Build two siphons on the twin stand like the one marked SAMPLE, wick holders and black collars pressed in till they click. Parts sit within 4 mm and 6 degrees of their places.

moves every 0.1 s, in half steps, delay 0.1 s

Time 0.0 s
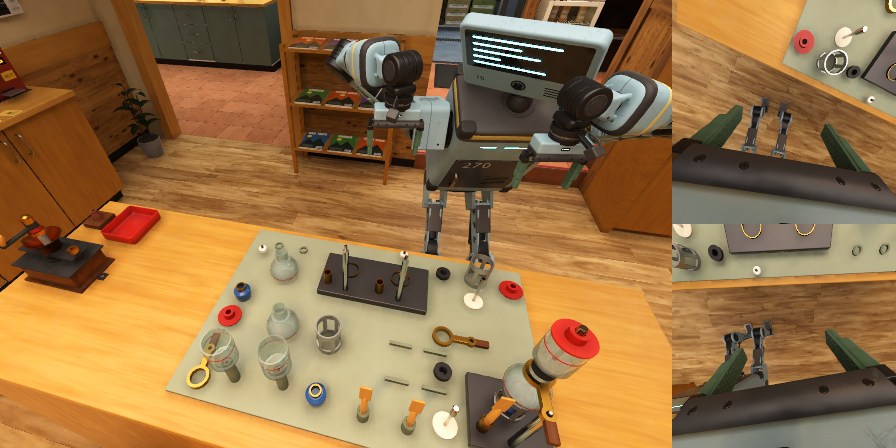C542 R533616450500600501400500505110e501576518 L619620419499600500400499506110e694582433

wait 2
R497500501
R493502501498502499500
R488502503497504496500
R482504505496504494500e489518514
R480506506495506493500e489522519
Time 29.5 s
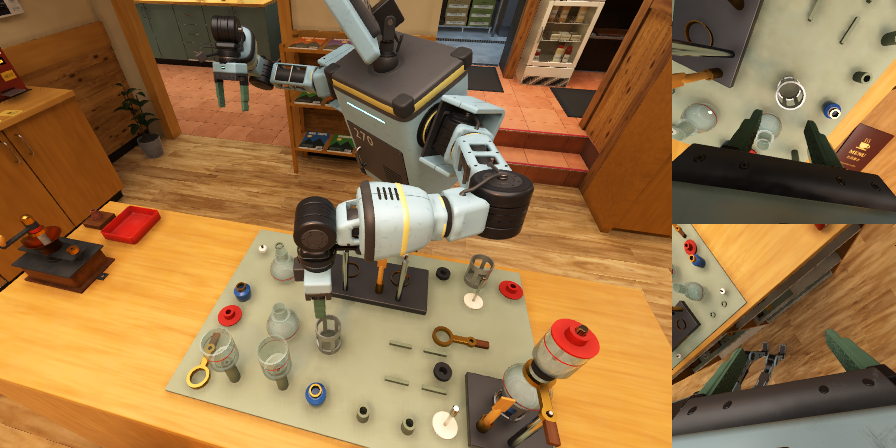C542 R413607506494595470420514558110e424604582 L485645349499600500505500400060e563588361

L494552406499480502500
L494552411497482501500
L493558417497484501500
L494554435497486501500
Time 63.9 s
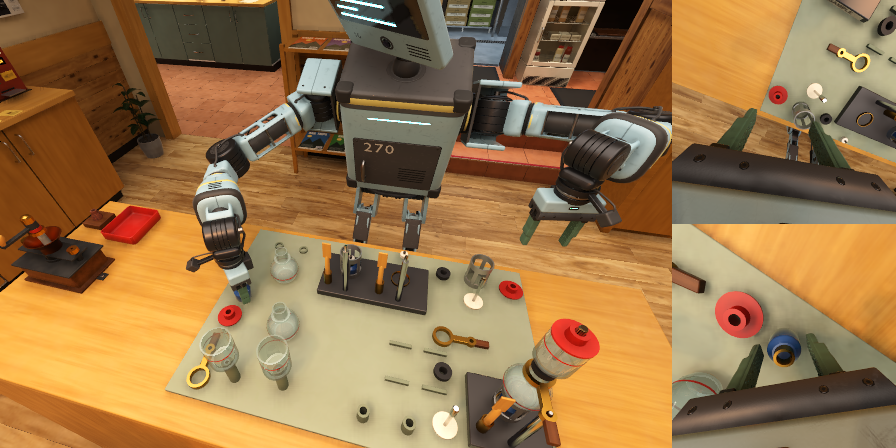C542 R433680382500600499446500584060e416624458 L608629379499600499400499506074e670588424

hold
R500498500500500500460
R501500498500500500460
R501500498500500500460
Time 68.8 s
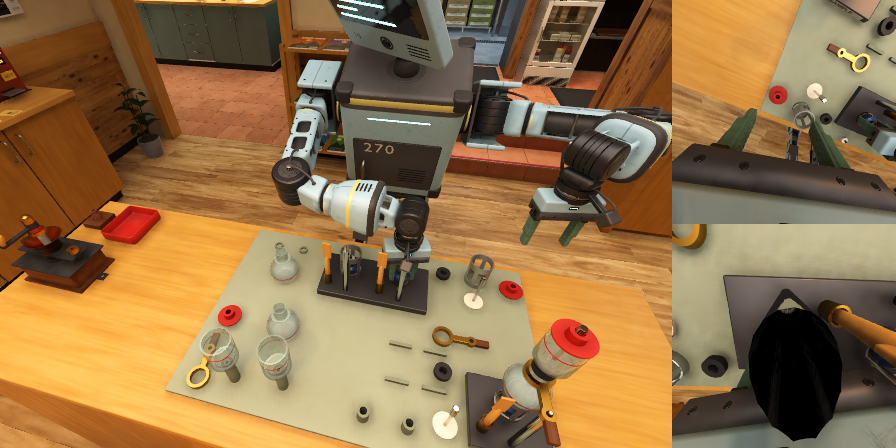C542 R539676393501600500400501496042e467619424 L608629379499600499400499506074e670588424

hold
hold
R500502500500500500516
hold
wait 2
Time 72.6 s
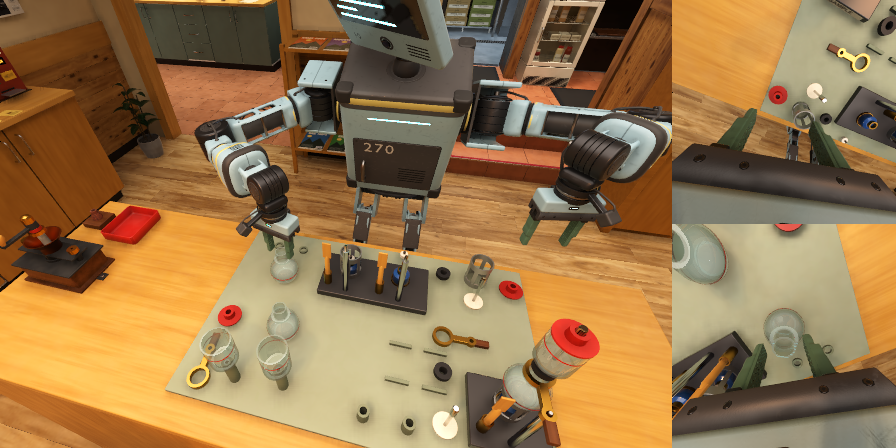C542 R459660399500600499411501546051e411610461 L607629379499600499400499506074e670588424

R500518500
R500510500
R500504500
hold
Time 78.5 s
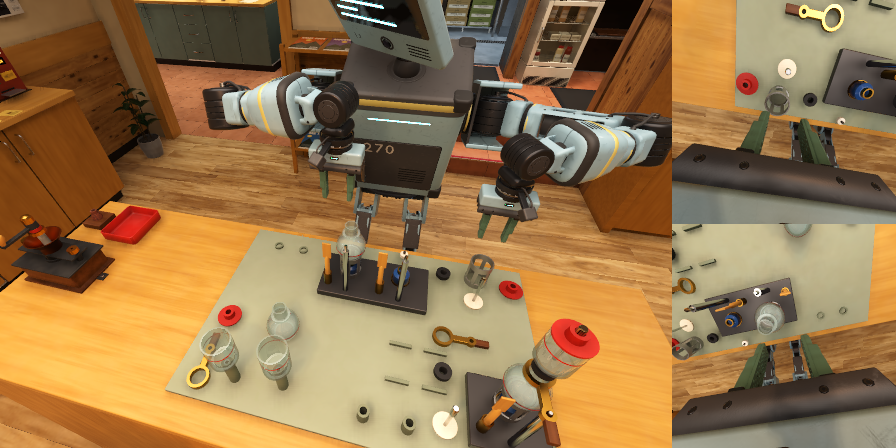C542 R496617405499600499402499522046e428578443 L586637391499600499404500528041e659587413

R410488543 L421552544502526501500
R408492544 L423554545502526501500e428510452
R409492545 L424552543500526500500
R409494545500500500500 L421552544500526500500
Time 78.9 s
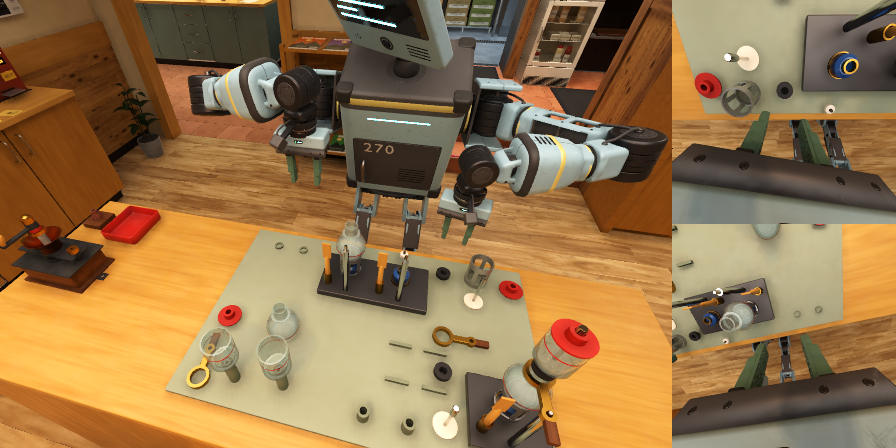C542 R478613414500600499402500522046e415578459 L569649401499600500411500546041e645589402

R409498545e453520584 L424554543499526502500
R412502544e459520585 L430558539499524502500
R424508539e467524573 L441558534500520500500
R441518529e478522558 L457552526500516500500
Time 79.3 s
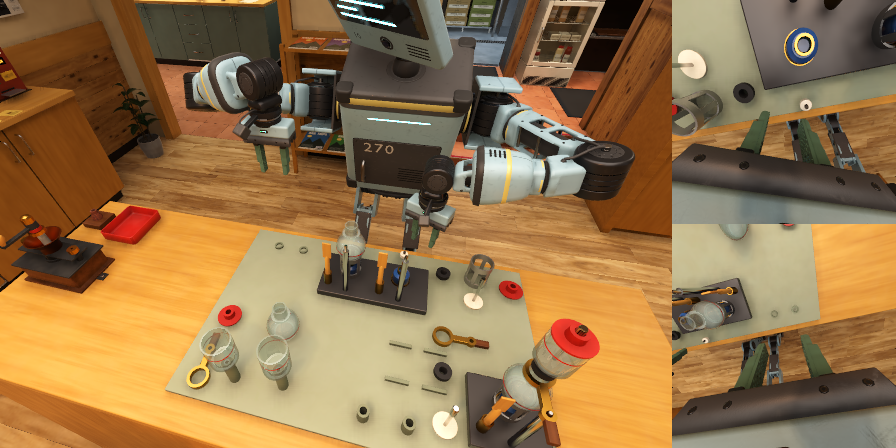C542 R456612425500600499402500522046e404582477 L551662412499600499423500564041e626594394

R460522518e484518541 L471544515
R478526509 L486536506500504500500
R489520504 L495524502
R497510501
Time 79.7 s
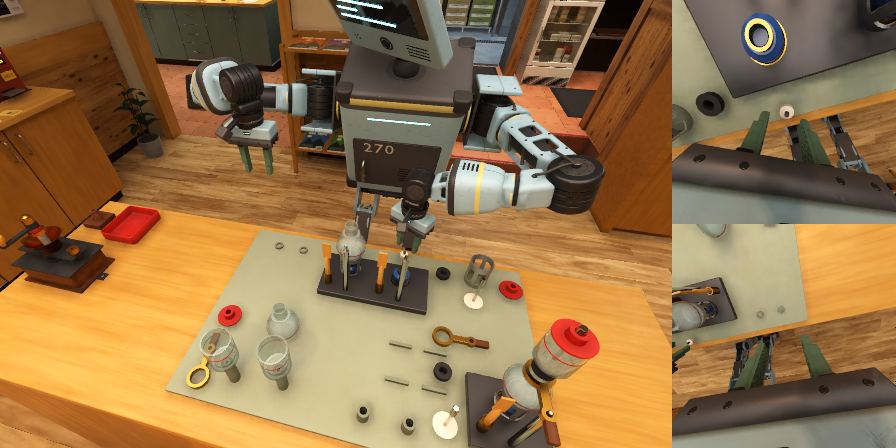C542 R446616429500600499402500521046e401587487 L544672416500600500428500569041e616600392

hold
hold
R500500500 L499510502501500503500
L496520503503500504500
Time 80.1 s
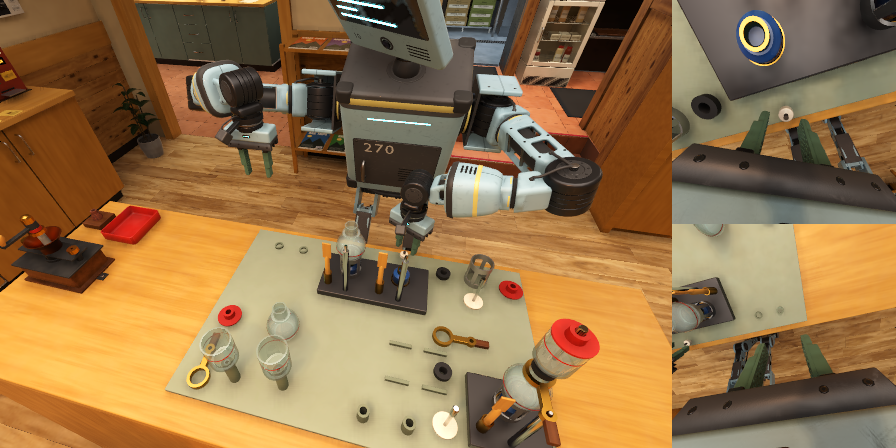C542 R446617430500600500402500521046e401587487 L544673416500600499428500570041e616601392

L496532503
L497536501
L500528500
L500514500
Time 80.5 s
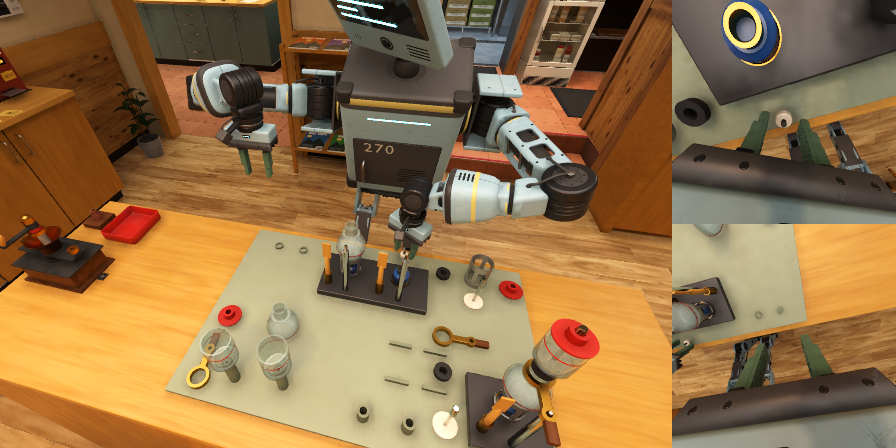C542 R446617430500600500402500521046e401587487 L543678416498600501428498570041e615605392

hold
hold
L500500500500500500460
hold
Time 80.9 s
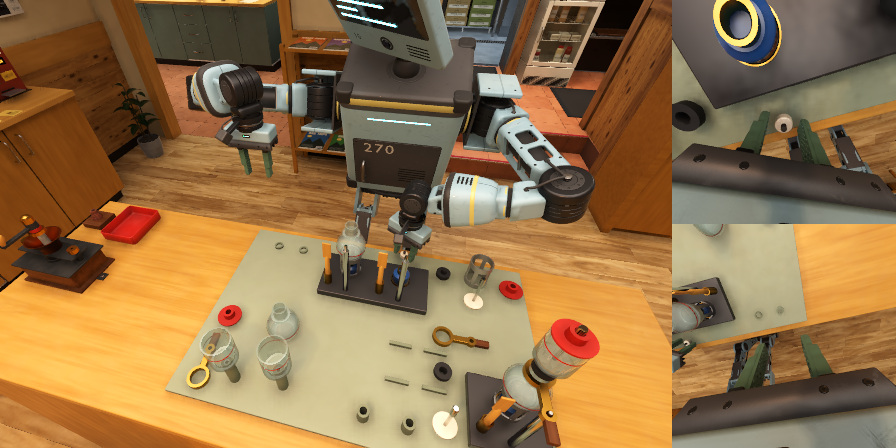C542 R446617430500600500402500521046e401587487 L543681416498600501428498570041e615606392

hold
hold
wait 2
L501498498
L501482498
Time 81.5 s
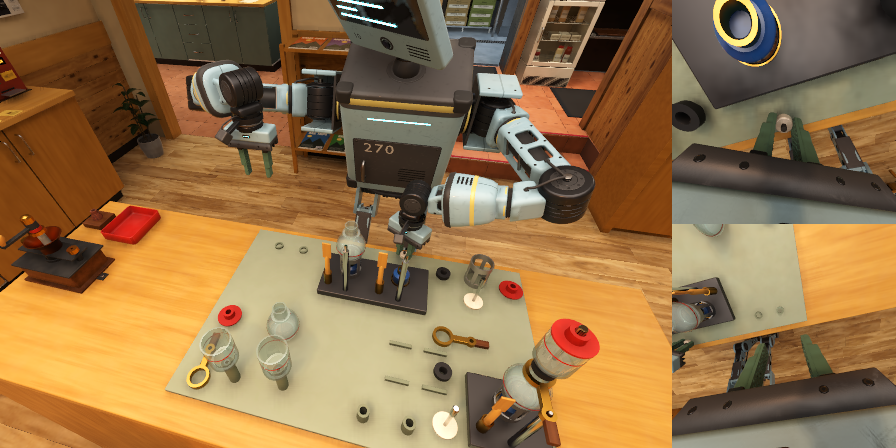C542 R446617429500600500402500521046e401587487 L543681416498600501428498570022e615606392

L499464497500498500500
L496448485500490500500
L492442470500482500500e506460501
L490442457502474501500e504460502
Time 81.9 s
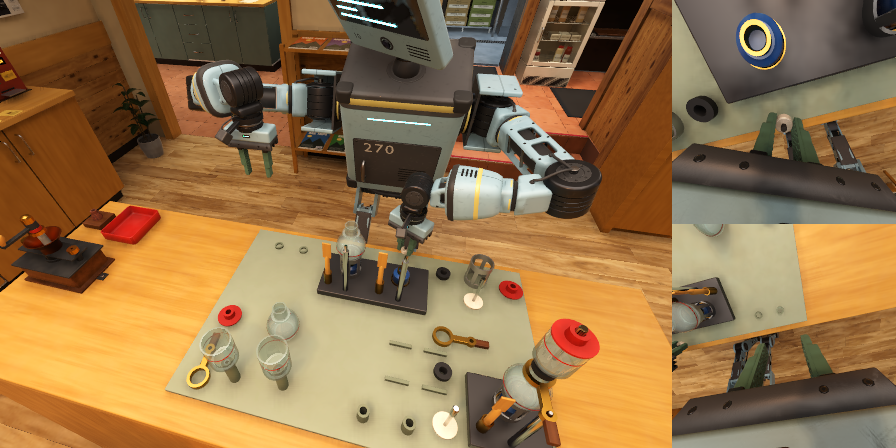C542 R446617430500600500402500521046e401587487 L543673414498600501425498566022e616602392

L487448454502468501500
L486454451501464498500
L487456449500464500500
L487464449500466500500
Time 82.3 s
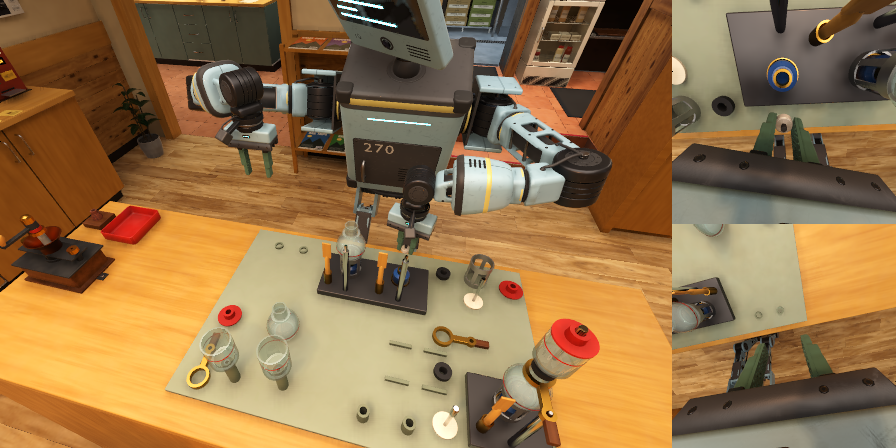C542 R446617429500600500402500521046e401587487 L540662404498600501411498546022e617595392

L488472447500468500500
L489494455500474500500
L490514462500484500500
L495528478500492500500
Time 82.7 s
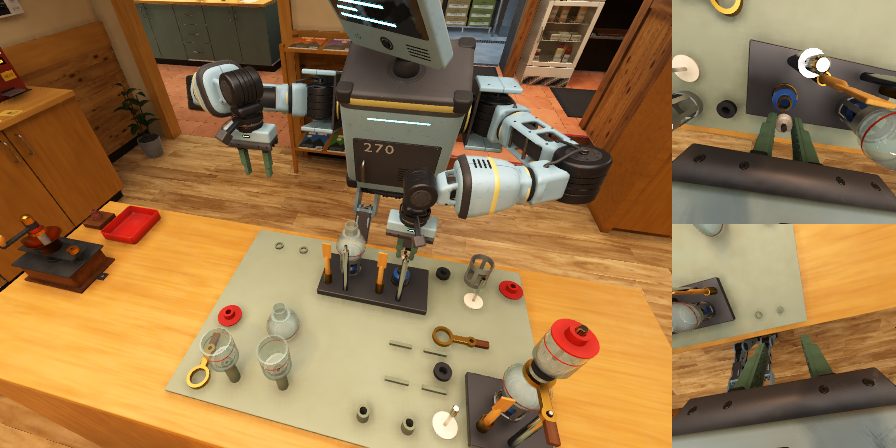C542 R446617430500600500402500521046e401587487 L537658394498600501404497526022e616593392

L499528493
L500518500
hold
L500500500
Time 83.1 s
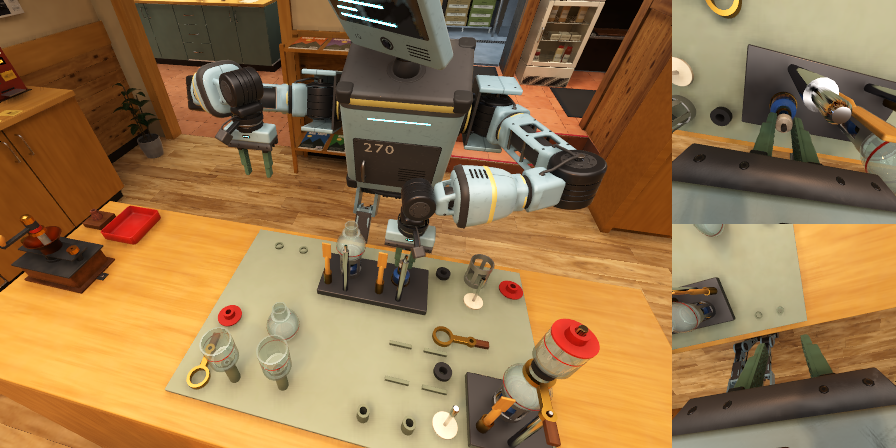C542 R446617430500600500402500521046e401587487 L537663392498600501403497525022e615596392

hold
L500502500
L500508500498500499500
L500514500
L499516502498500499500
L500514500
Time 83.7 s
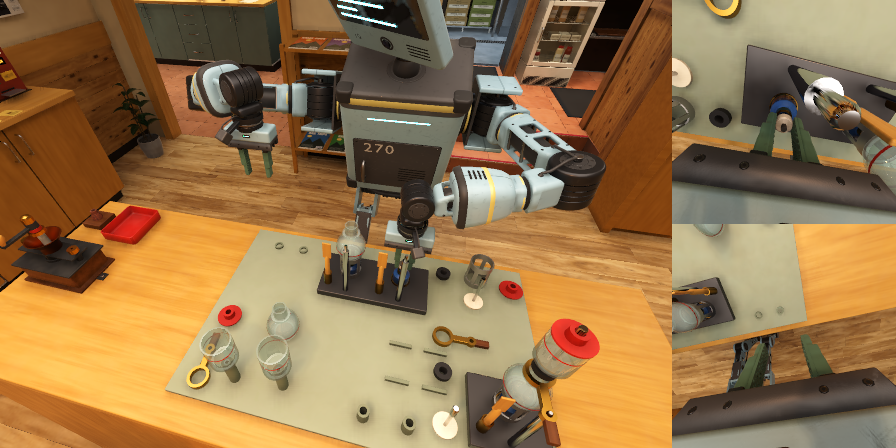C542 R446617430500600500402500521046e401587487 L537664392498600500403498525022e615597392

L500514500
L502516501
L502518501
L500520500
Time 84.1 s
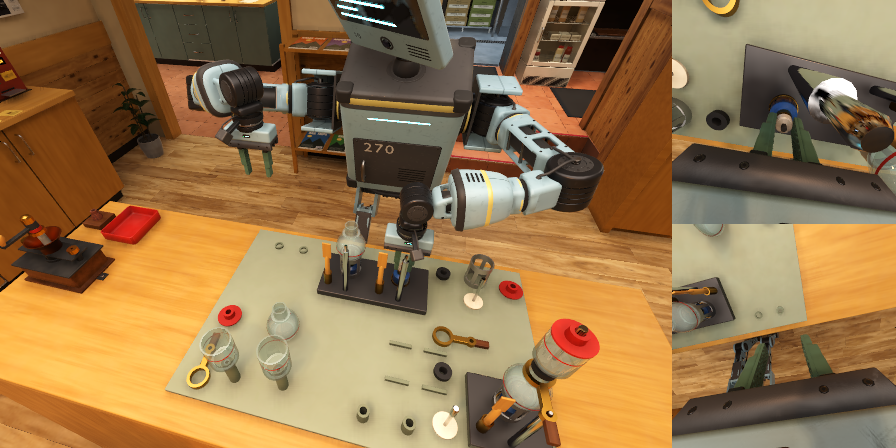C542 R446617430500600500402500521046e401587487 L537666392498600499403498525022e614598392

L500520500
L500522500
hold
hold
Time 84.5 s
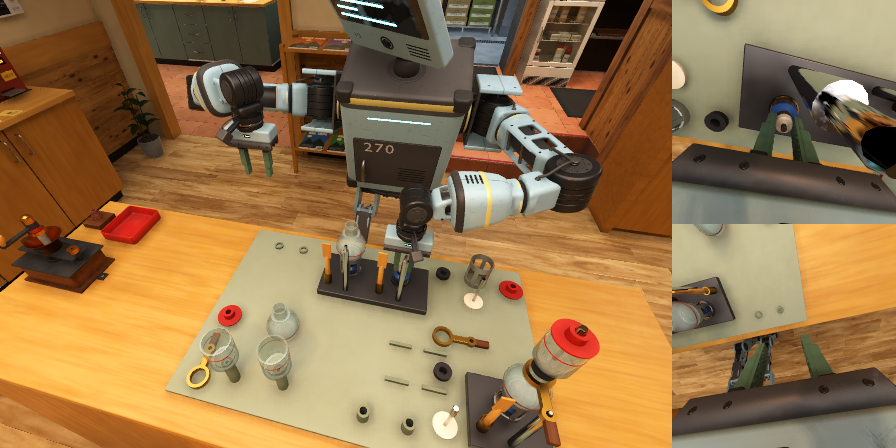C542 R446617430500600500402500521046e401587487 L537667392498600499403498525022e614599392

hold
hold
L502514501
L502506501
L500500500e496492500
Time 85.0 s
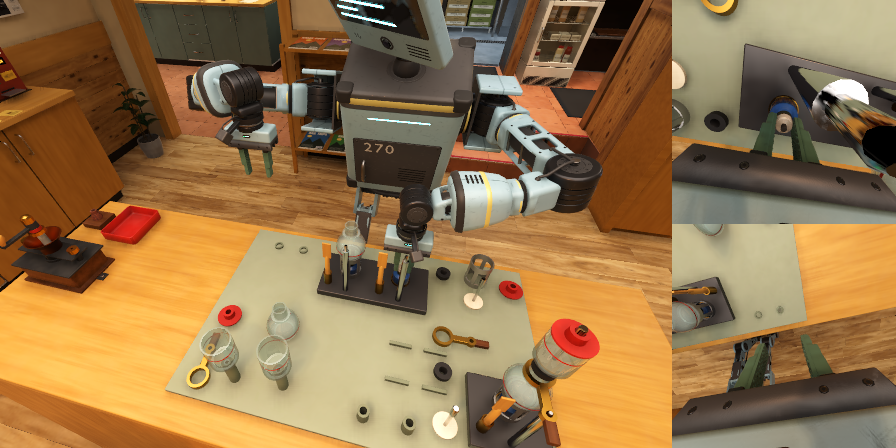C542 R446618430500600500402500521046e401587487 L537667392498600499403498525022e614599391

L500496500
L500494500
hold
hold
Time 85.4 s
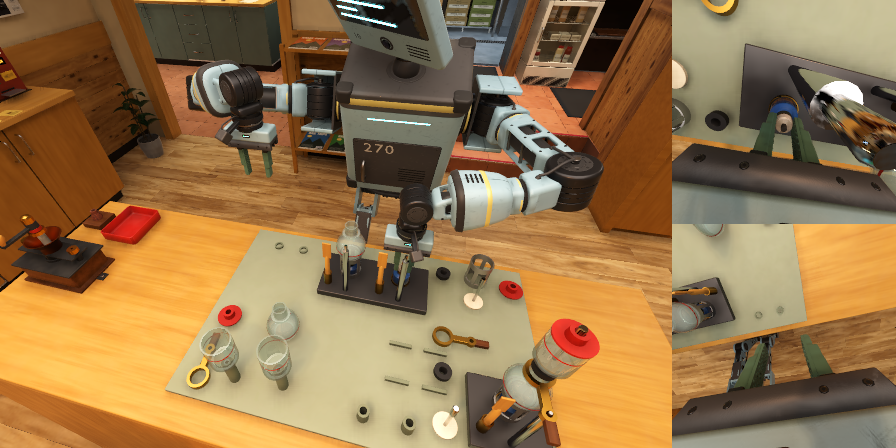C542 R446617430500600500402500522046e401587487 L537667392498600500403498525022e614597391

hold
L500504500
L500506500
hold
L500502500500500500516
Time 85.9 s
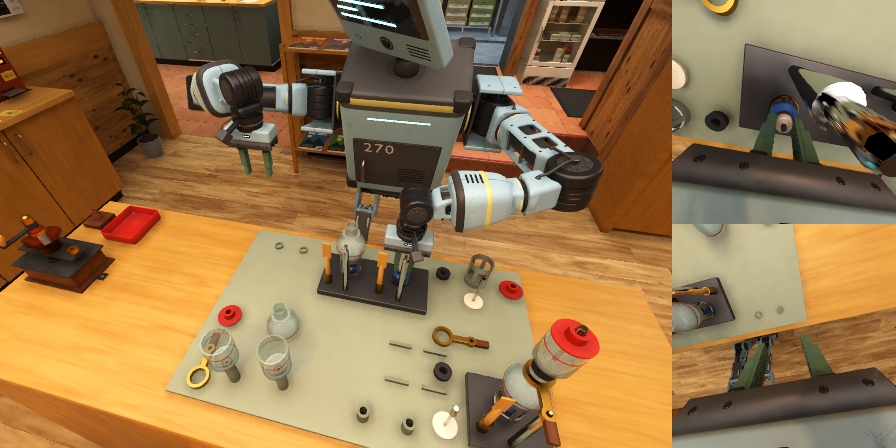C542 R446617429500600500402500521046e401587487 L537667392498600500403498525022e614598392

hold
hold
hold
L499496502
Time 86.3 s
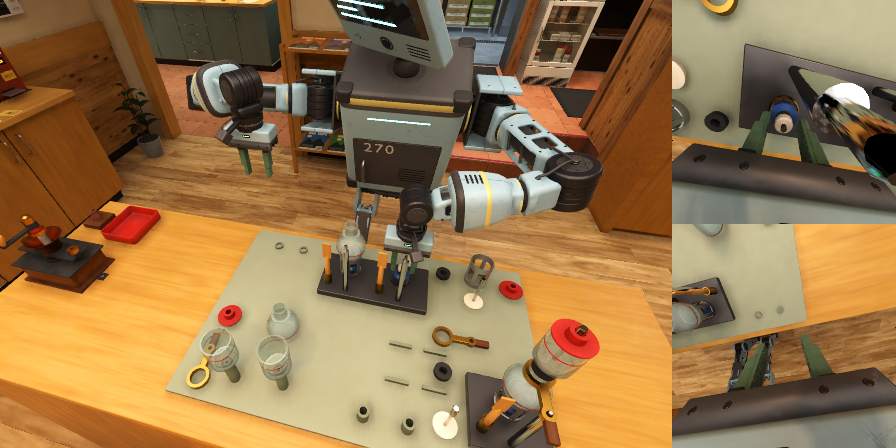C542 R446617430500600500402500521046e401587487 L537667392498600500403498525038e614598392

L499478502
L502458501
L518446500500498500500
L537446502500496500500
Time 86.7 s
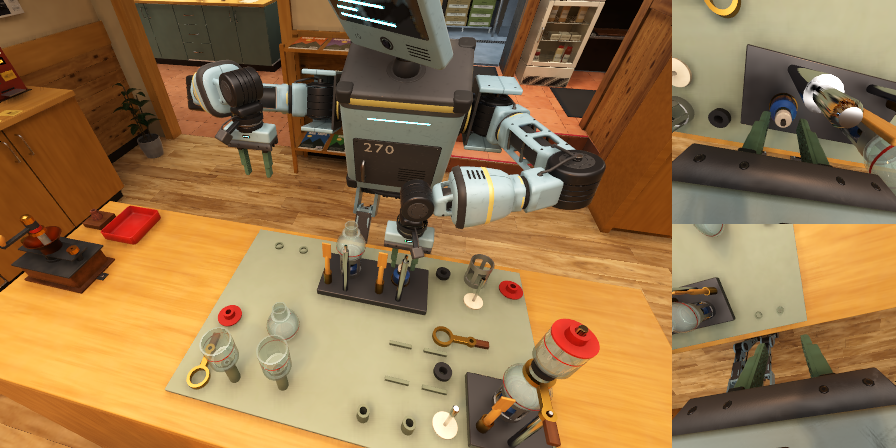C542 R446617429500600500402500521046e401587487 L537664392498600500403498525038e615595392

L564458504500490500500
L588474507500484500537
L599488506501482498500
L601496507503482499500e599496539
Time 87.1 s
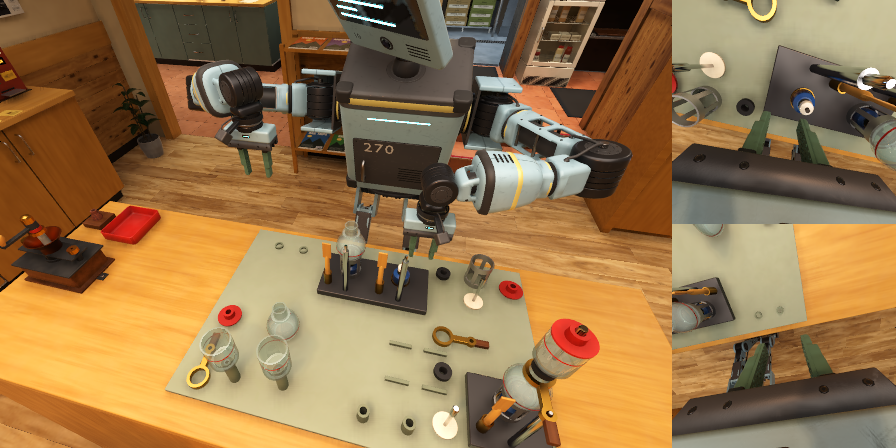C542 R446617430500600500402500521046e401587488 L550654393498600499402498518042e628591395

L601500507502482501500e597498547
L599502506500482500500e596506553
L599508508501482498500e586508557
R500500500 L592514507501482498500
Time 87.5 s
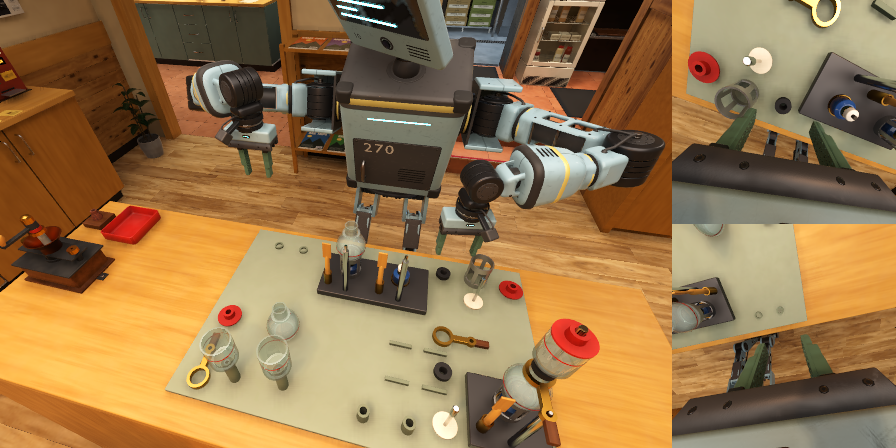C542 R446617430500600500402500521046e401587487 L571653394498600499400498504075e649591404

L575520505501486498500
L556526505501490498500
L533526500
L515524501
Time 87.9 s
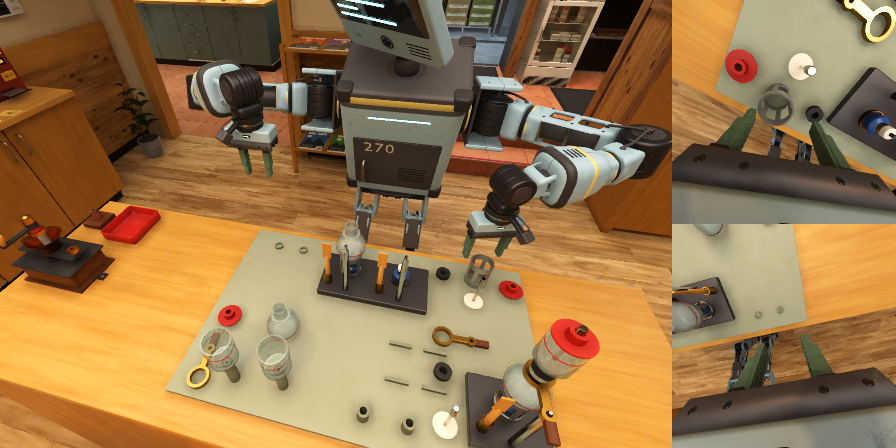C542 R446617430500600500402500521046e401587488 L588657394499600500400499493075e663594415

L506516501
hold
hold
hold
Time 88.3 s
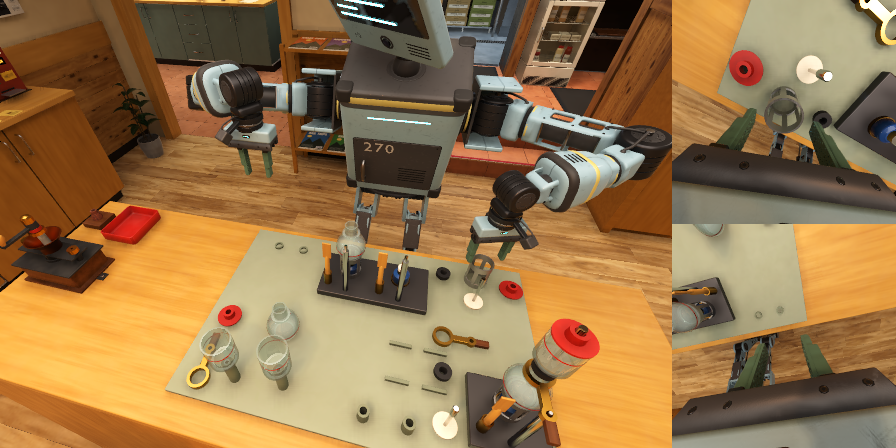C542 R446617430500600500402500521046e401587488 L590661395499600500400499493075e665596417

L499510497
L499520497
L500524500
L500524500
L500524500499500502500
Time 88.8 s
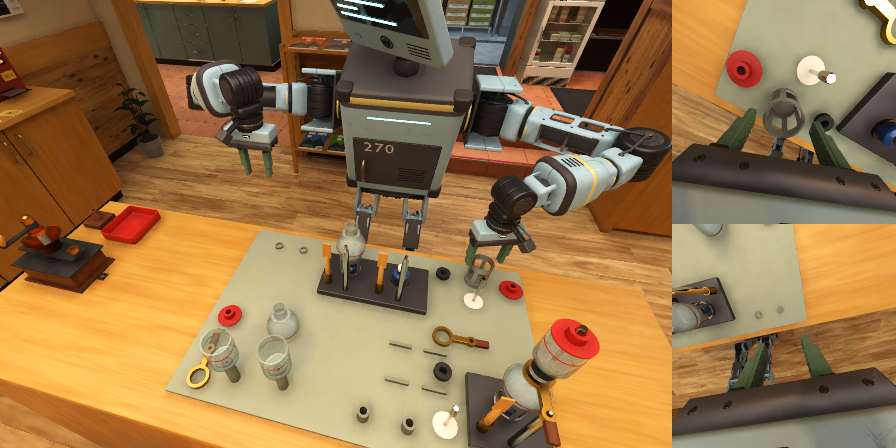C542 R446617429500600500402500521046e401587488 L590664394499600500400499493075e664597416

L500524500
L500516500
L500510500
hold
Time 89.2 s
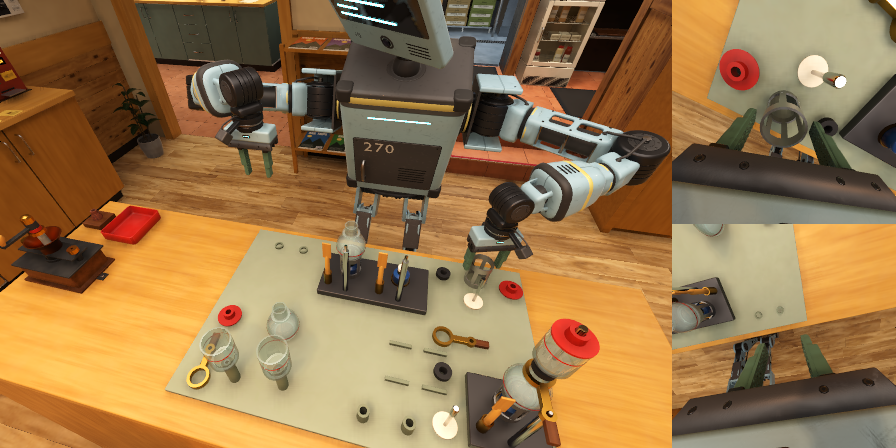C542 R446617430500600500402500521046e401587488 L590669394498600499400498493075e664599416

hold
L500500500500500500460
L500500500500500500460
L500500500500500500460
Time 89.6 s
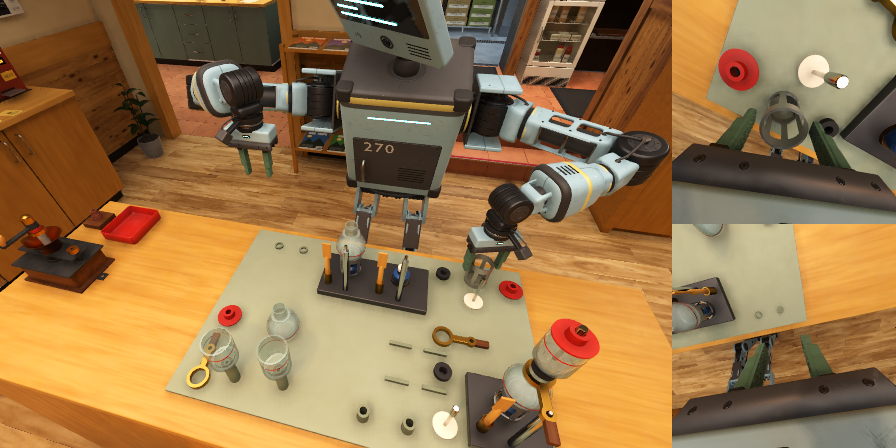C542 R446617430500600500402500521046e401587488 L590669394498600499400498493071e664599416

L500500500500500500460
L500496500500500500490
L500480500500500500490
L498460499500500500490
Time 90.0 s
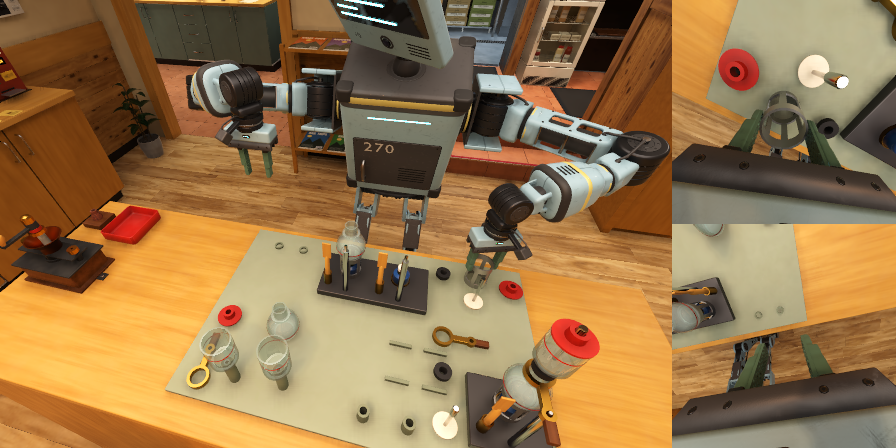C542 R446617430500600500402500521046e401587488 L590669394498600499400498493058e664599416

L487438498500506500500
L472422498500512500500e484466483
L448424497500518500500e459458465
L425430495501526498500
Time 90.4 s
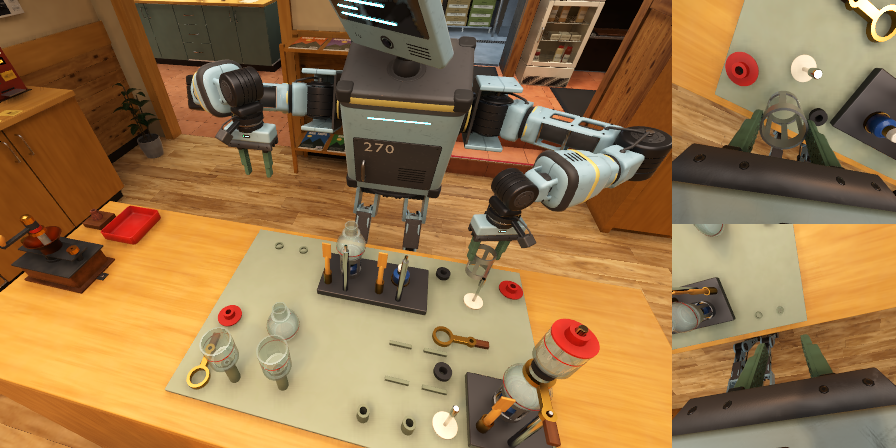C542 R446617430500600500402500521046e401587488 L587657394498600499400498497058e663595415

L408444493500530500500
L398462495500532500500
L396470494500532500500e405474448
L394476493500532500500e400478454
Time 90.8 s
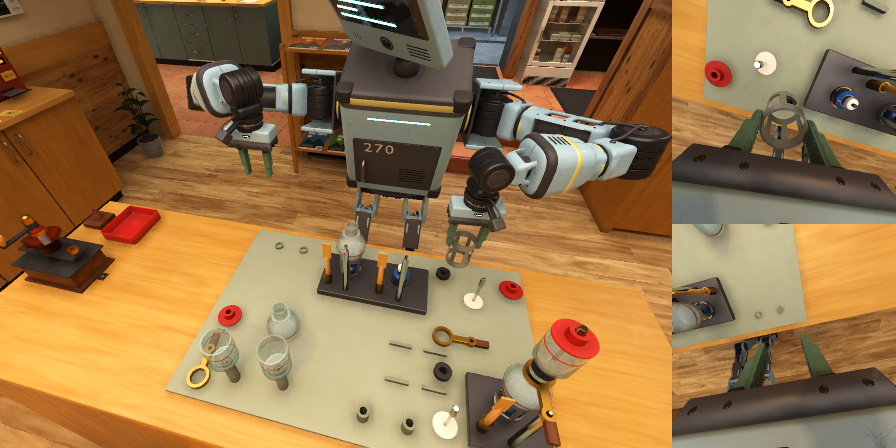C542 R446617429500600500402500521046e401587487 L569645393499600500402499518058e647588403

L394482493499534502500e398484462
L396492494499532502500e398492468
L412516493499524502500
L431542496500518500500
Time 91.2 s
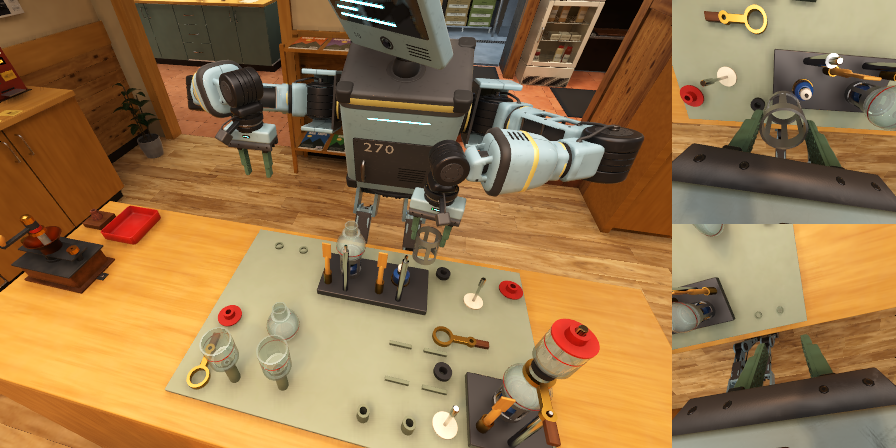C542 R446617429500600500402500521046e401587487 L546641393499600500409499541058e625584395

L461556497
L487558498
L501548498499500502500
L504536500
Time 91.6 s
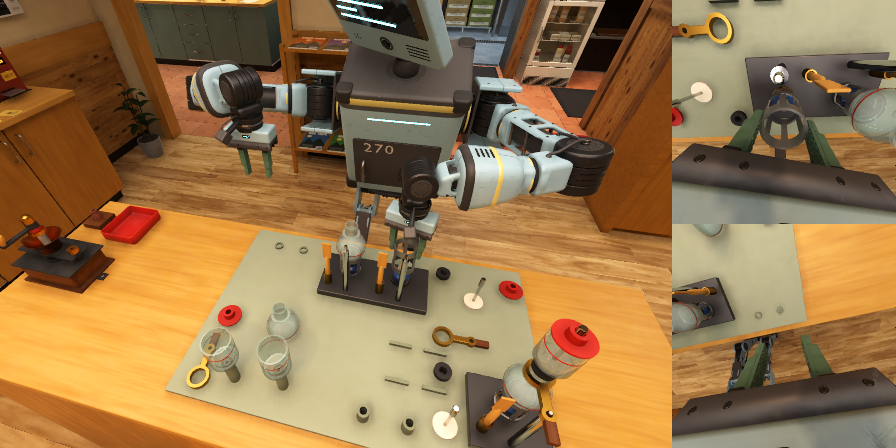C542 R446617429500600500402500521046e401587487 L536651392499600500413499549058e615590392

L502520501
hold
hold
hold
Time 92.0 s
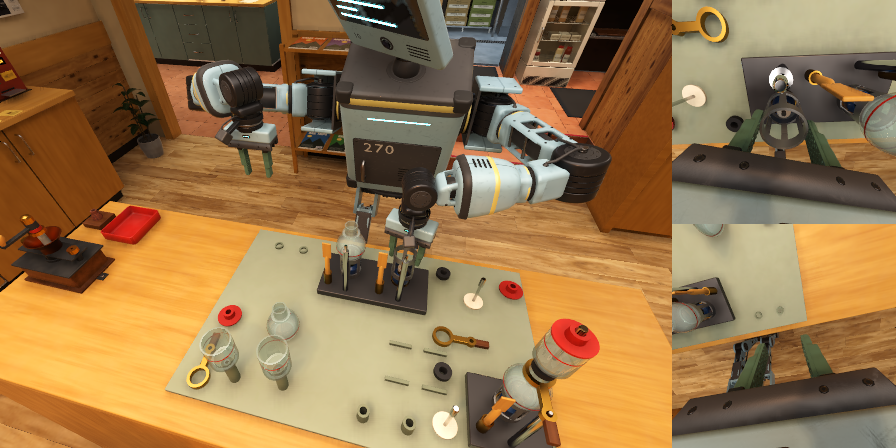C542 R446617429500600500402500521046e401587487 L537656392498600500413499549058e615592392

L500506500
L499512502
L499516502
L500516500
L500524500
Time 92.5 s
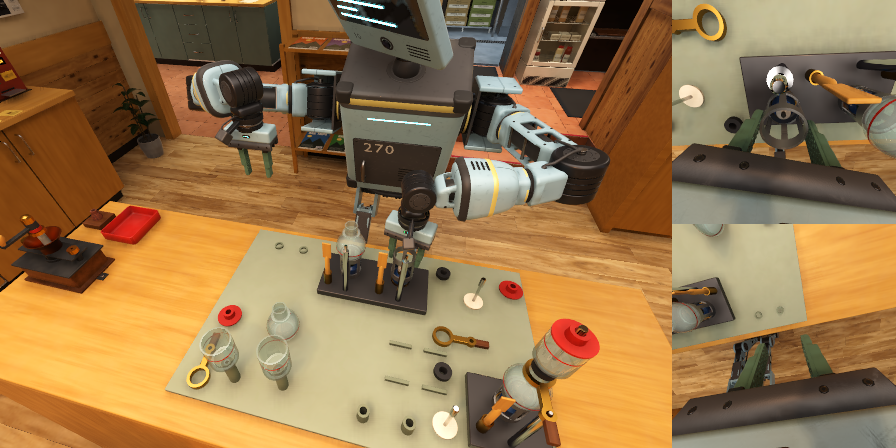C542 R446617429500600500402500521046e401587487 L537658392498600500413499549058e615594392

L500530500
L500524500
L498512499
hold
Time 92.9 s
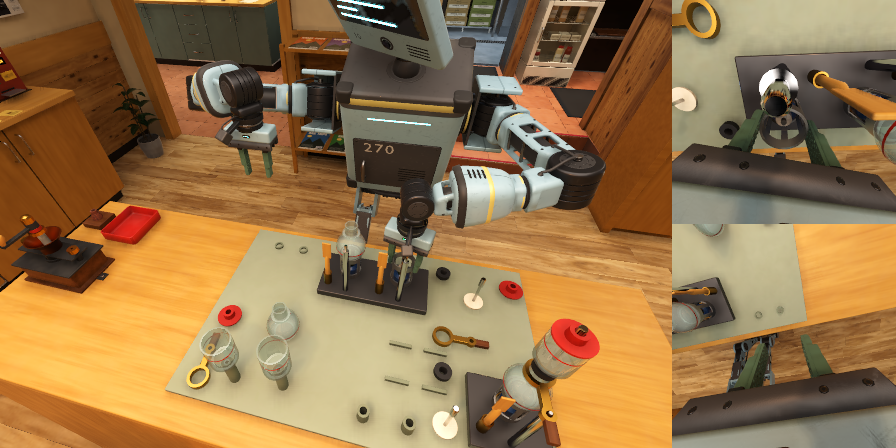C542 R446617429500600500402500521046e401587487 L537664392498600500413499549058e614596392

L500500500
hold
hold
L500500500501500498515
hold
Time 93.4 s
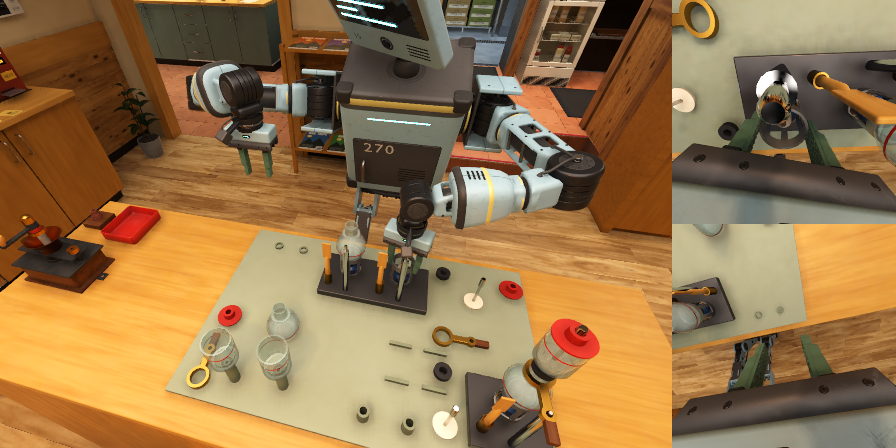C542 R446617429500600500402500521046e401587487 L537664392498600500413499549058e614597392

hold
hold
R499496493500502500493 L500490500
R494488480501508498500 L500472500e504478502
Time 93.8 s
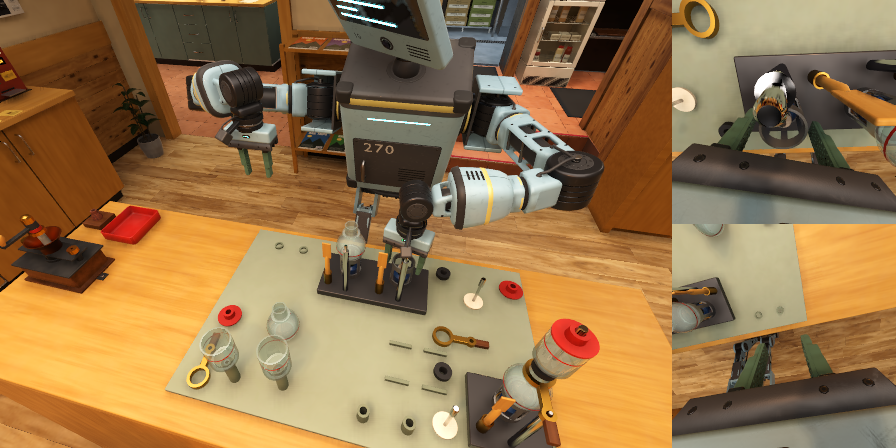C542 R446617429500600500402500522045e401587487 L537664392499600500413499549073e614597391

R491490469503516499493 L503448499e507466503
R489504463505528498500 L505428498e515460505
R489516463505534498495 L520418496e527458509
R491518464505536498500 L544416492500500500500e547458514
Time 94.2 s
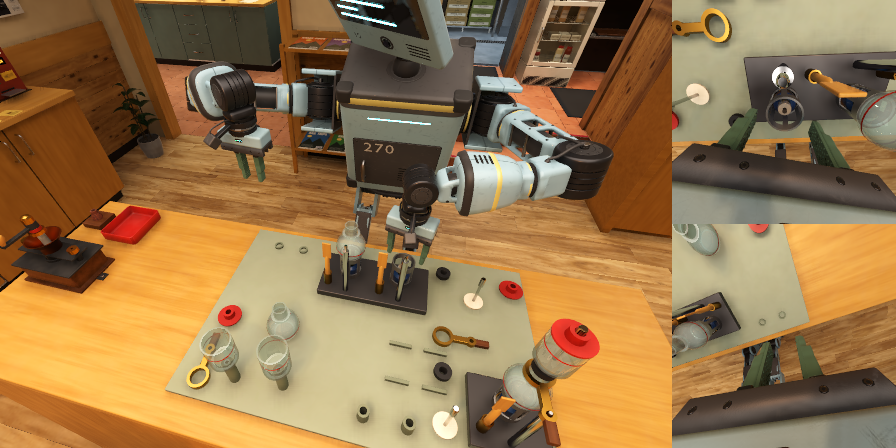C542 R444617423501600502407500537028e402586483 L538652392499600500413499549073e615591392

R492518465505536498500 L566424487e568466520
R493522463506536496500 L583440485e579480525
R491520463504536495500 L593452483e585482532
R491524464504536495500 L597466483
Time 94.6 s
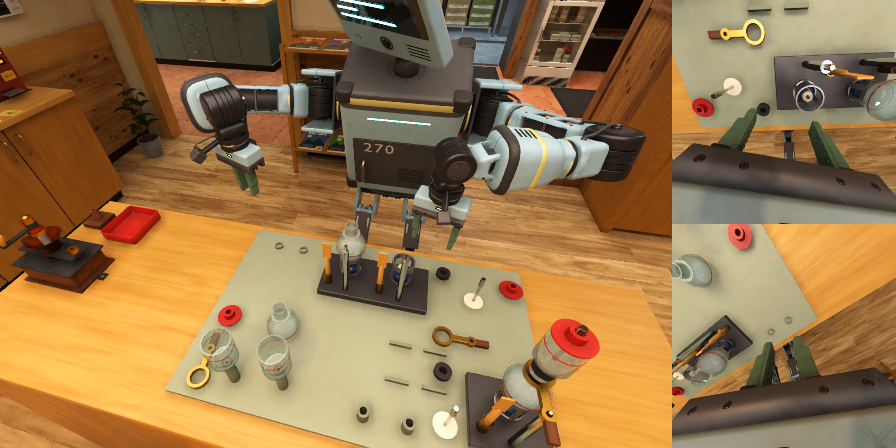C542 R442621415505600506420500560028e403587478 L553636389499600500413499549073e628583396

R491524467504536495500 L602472482
R492522465504536495500 L602472482
R492522465502536496500 L603472481
R491524464503536495500 L603474481
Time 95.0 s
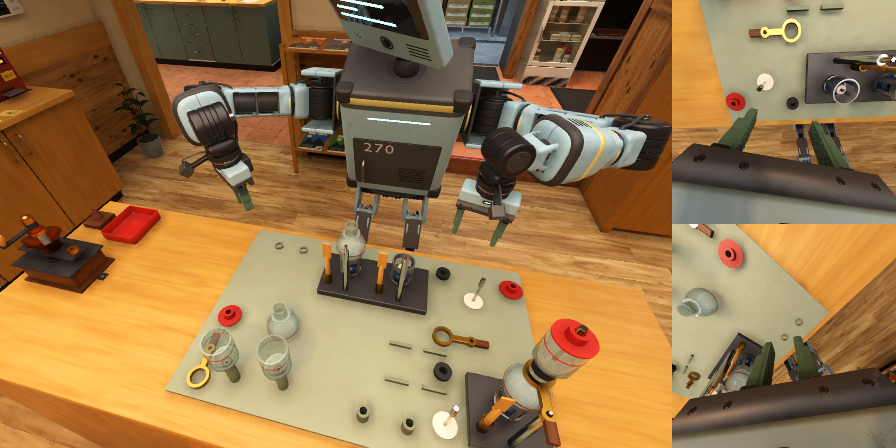C542 R440625408509599507437500577028e405588473 L572631385499600500413499549073e647583405

R491524464503536495500 L601476480e568506553
R491524463503536495500 L601480480e561506554
R493524463503536495500 L590490484e549510546
R493522463501536494500 L575502487
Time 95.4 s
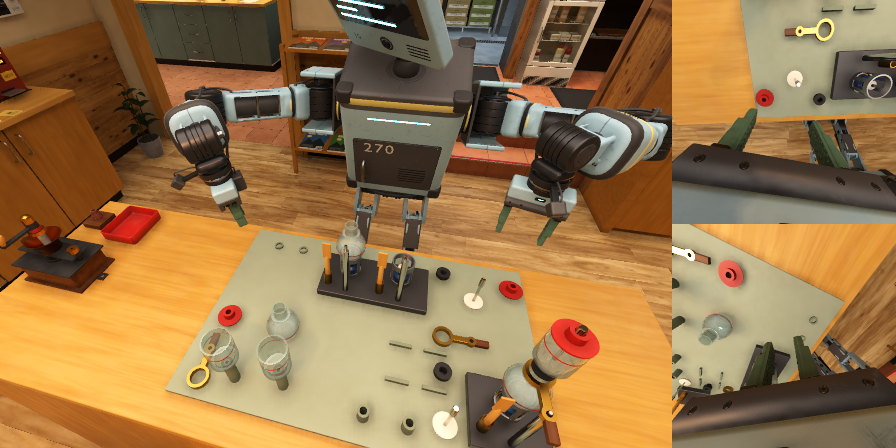C542 R439631400515599506460500591028e406590469 L594626380499600500413499549073e662585416

R491524464501536494500 L554514490
R490522462501536494500e508504484 L530520492
R490524462501536494500e508504484 L512520497
R491524463499536493500e506506487
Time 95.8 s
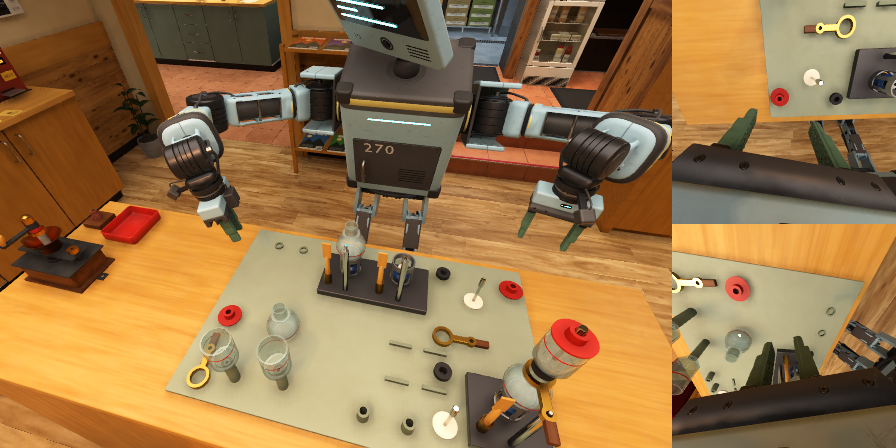C542 R437635393521598503485500599028e408592466 L606628378499600500413499549073e668588422

R491524463498536495500 L500504500
R491522463498536495500
R491524463499536493500
R490524460499536493500
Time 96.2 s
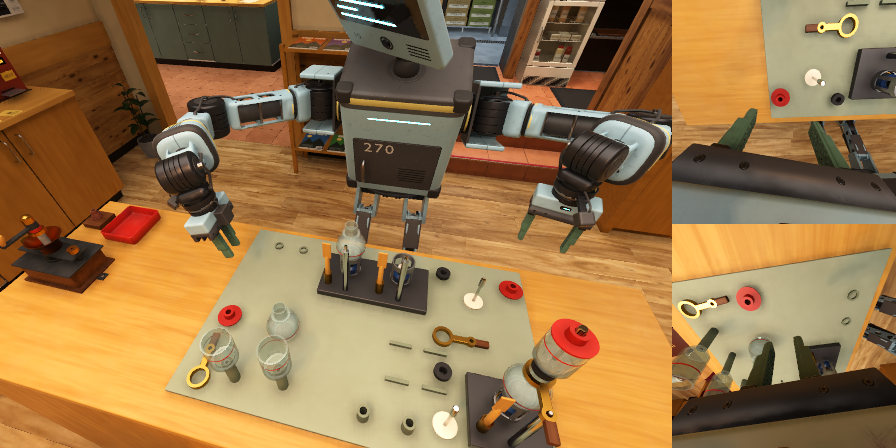C542 R435641383526597495516501599028e409594463 L606629378499600500413500549073e669589423

R490522462498534495500
R490522462498536495500
R490522462496536494500
R490524460495536496500
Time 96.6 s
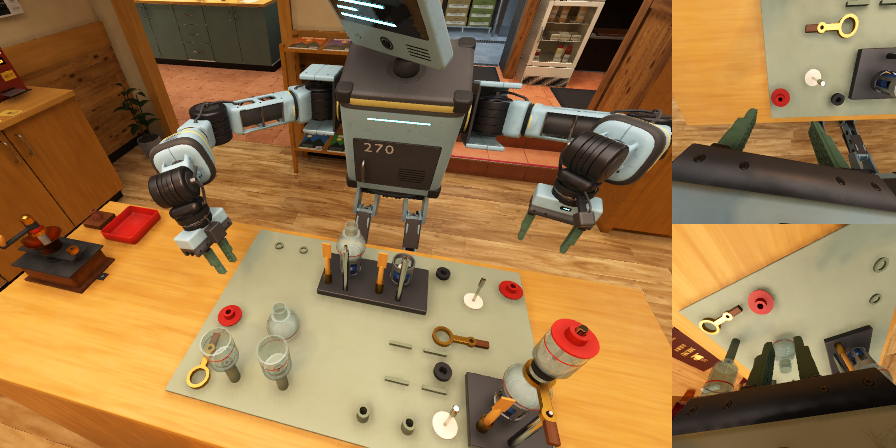C542 R433645376528595488538500592028e411597460 L606629378499600500413500549073e669589423

R488524461495536496500
R488524461495536496500
R488522461495536496500
R490522460495536496500
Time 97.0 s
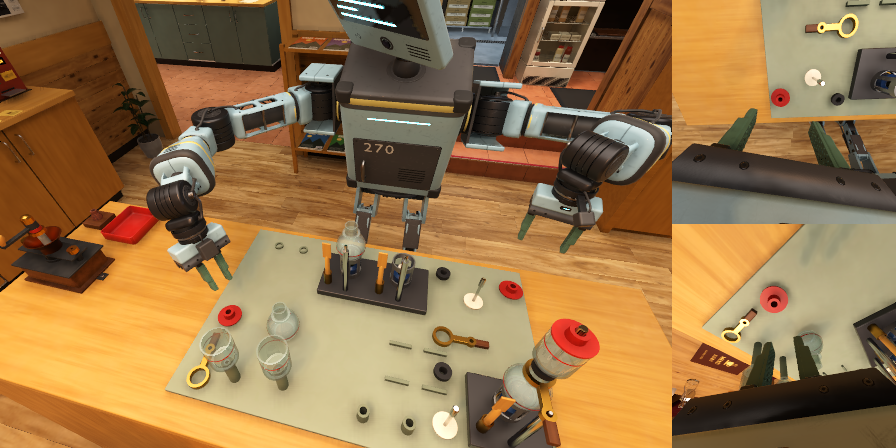C542 R430651366527594477564501577028e413599457 L606629378499600500413500549073e669589423

R488522461494536495500
R488524461494538495500
R488524461495538497500
R488522461495536497500
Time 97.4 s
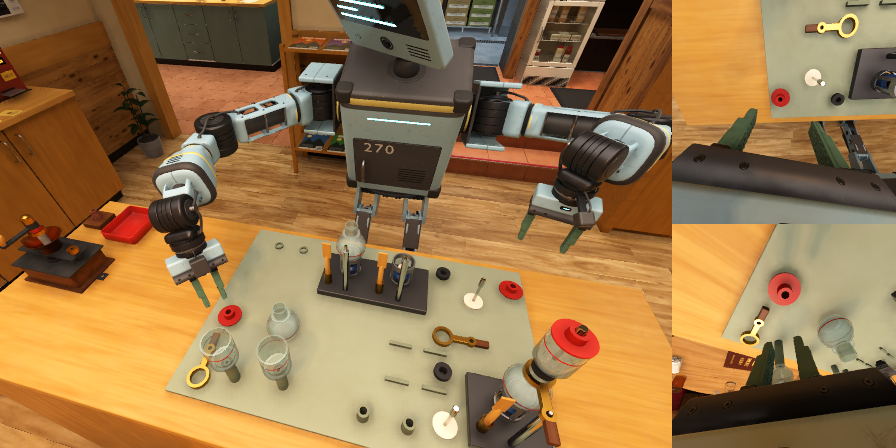C542 R428656358522592467583500556028e415602454 L606629378499600500413500549073e669589423

R488522461495534497500e515504483
R485526462495536497500e516504485
R487524463492536498500
R484528464492536498500
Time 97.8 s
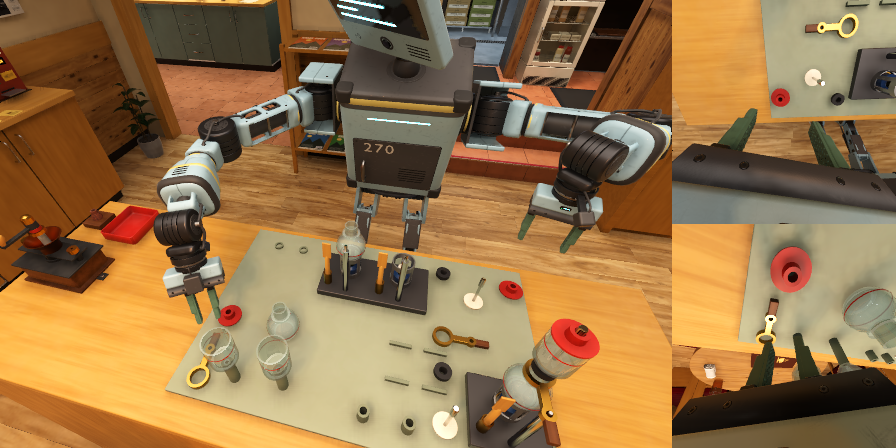C542 R425661349514590458595500532028e418603450 L606629378499600499413500549073e669588423

R486530464494536499500 L500500500
R486530464494536499500
R488532465494534499500
R487540467496532500500
